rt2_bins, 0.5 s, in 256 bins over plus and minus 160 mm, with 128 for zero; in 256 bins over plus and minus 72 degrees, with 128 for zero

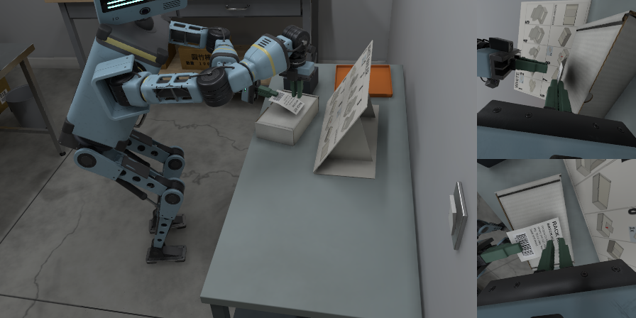R 651 -269 940, 0 2 -100, 84 -55 -1, 10. L 578 -217 915, 83 -54 -16, -13 8 -99, 0. Base. Camera 419 -1700 1832, 0 78 -62, 99 -8 -10

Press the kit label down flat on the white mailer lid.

0 128 128 93 128 128 128 232 128 127 104 131 132 128 255 128 128 128
